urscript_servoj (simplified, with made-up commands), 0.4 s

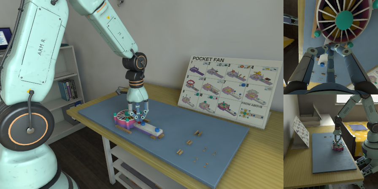R joints 3 9 123 1 36 7, 365 -17 65, 0 1 -100, 98 -18 0, 0, tips 0 -8 147, 6 3 148, -6 3 148. Torso joints 147. Base. Camera -111 -498 441, 67 64 -37, 67 -74 -6
servoj([0.0493, 0.1550, 2.1489, 0.0254, 0.6348, 0.1144])
rq_move(255)
set_thumb([0.000, -0.008, 0.147])
set_index([0.006, 0.003, 0.148])
set_middle([-0.006, 0.003, 0.148])
set_torso([0.147])
set_base([0.000, 0.000, 0.0000])

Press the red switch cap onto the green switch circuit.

servoj([0.0484, 0.1825, 2.1513, 0.0257, 0.6066, 0.1149])
set_thumb([0.000, -0.001, 0.143])
set_index([-0.006, -0.003, 0.142])
set_middle([0.006, -0.003, 0.142])
set_base([0.000, 0.000, -0.0001])
